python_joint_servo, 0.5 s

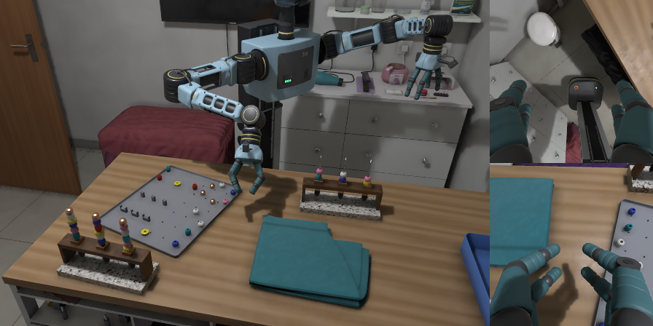R joints 87 97 -96 120 -134 73 -9, 449 -524 965, 42 -48 -77, -75 -67 0, 28, tips 19 -22 131, 19 22 131, -19 21 131, -19 -22 131. L joints 113 27 -95 62 -74 104 -54, 561 184 1140, 0 0 -100, 0 -100 0, 112, tips 19 66 131, 19 -66 131, -19 -66 131, -19 66 131. Torso joints 691. Base. Camera 1225 -1138 1657, -67 53 -52, 62 78 0
right.servo_j([1.521, 1.690, -1.669, 2.098, -2.335, 1.271, -0.161])
right.gripper.move(0.028)
right.move_thumb(0.019, -0.022, 0.131)
right.move_index(0.019, 0.022, 0.131)
right.move_middle(-0.019, 0.021, 0.131)
right.move_ring(-0.019, -0.022, 0.131)
left.servo_j([1.976, 0.474, -1.663, 1.087, -1.292, 1.820, -0.938])
left.gripper.move(0.112)
left.move_thumb(0.019, 0.066, 0.131)
left.move_index(0.019, -0.066, 0.131)
left.move_middle(-0.019, -0.066, 0.131)
left.move_ring(-0.019, 0.066, 0.131)
torso.move(0.691)
base.move(0.000, 0.000, 0.000)

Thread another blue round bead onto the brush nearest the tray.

right.servo_j([1.437, 1.712, -1.656, 1.578, -2.194, 0.926, -0.478])
left.servo_j([1.976, 0.474, -1.663, 1.086, -1.293, 1.820, -0.939])
